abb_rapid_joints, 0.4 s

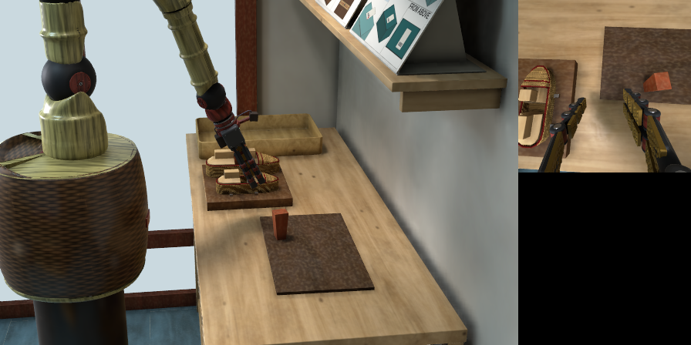R joints -38 -1 74 85 -99 11 -56, 478 281 156, 42 8 -90, 18 -98 -1, 64. Torso joints 417. Camera 461 -1764 1006, 2 92 -38, 100 -2 0
MoveAbsJ [-37.7,-0.5,73.5,85.4,-98.9,11.1,-55.7], vmax, fine, tool0;
g_MoveTo 63.9;
Set_torso [416.8];

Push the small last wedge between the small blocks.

MoveAbsJ [-23.8,-2.3,76.9,82.9,-107.6,4.4,-62.3], vmax, fine, tool0;
g_MoveTo 63.7;
